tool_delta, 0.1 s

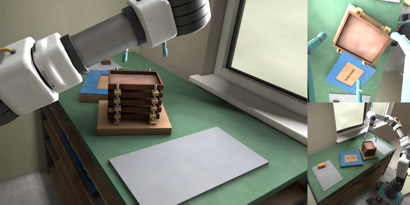R -35 239 860, -1 100 -1, -99 -1 -14, 175, tips 0 -94 200, 82 47 200, -82 48 200. Base. Camera 1290, 4 44 90, 100 -8 0

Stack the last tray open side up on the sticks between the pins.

R475518472500500500500t500500500i500500500m500500500 B500500500
